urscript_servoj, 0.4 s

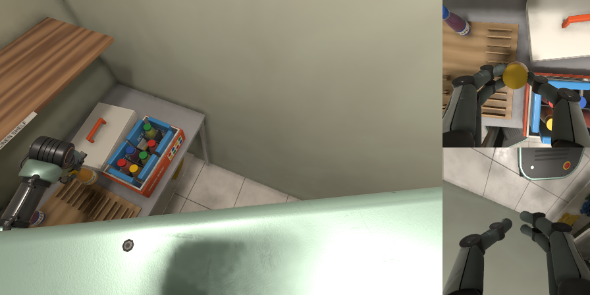R joints -43 0 109 0 -58 -90, 183 -237 837, 15 0 -99, -1 100 0, 12, tips 0 -15 146, 12 14 147, -12 14 147. L joints -13 43 110 16 -88 164, 396 501 1017, 16 41 -90, 87 -48 -7, 25, tips 0 22 144, 12 -22 146, -12 -21 146. Torso joints 928. Base. Camera 113 -4 1668, 44 -4 -90, -10 -100 0
servoj([-0.7564, 0.0028, 1.9099, 0.0053, -1.0041, -1.5770]) # right
rq_move(231) # right
set_thumb([0.000, -0.015, 0.146]) # right
set_index([0.012, 0.014, 0.147]) # right
set_middle([-0.012, 0.014, 0.147]) # right
servoj([-0.2289, 0.7502, 1.9136, 0.2712, -1.5330, 2.8566]) # left
rq_move(204) # left
set_thumb([0.000, 0.022, 0.144]) # left
set_index([0.012, -0.022, 0.146]) # left
set_middle([-0.012, -0.021, 0.146]) # left
set_torso([0.928])
set_base([0.000, 0.000, 0.0000])

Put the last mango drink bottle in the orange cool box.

servoj([-0.7560, 0.0042, 1.9091, 0.0072, -1.0038, -1.5767]) # right
servoj([0.0402, 0.3724, 1.8985, -0.0418, -1.7569, 2.6357]) # left
rq_move(233) # left
set_thumb([0.000, -0.010, 0.128]) # left
set_index([0.012, 0.004, 0.135]) # left
set_middle([-0.012, 0.004, 0.136]) # left
set_base([0.000, 0.000, 0.0001])
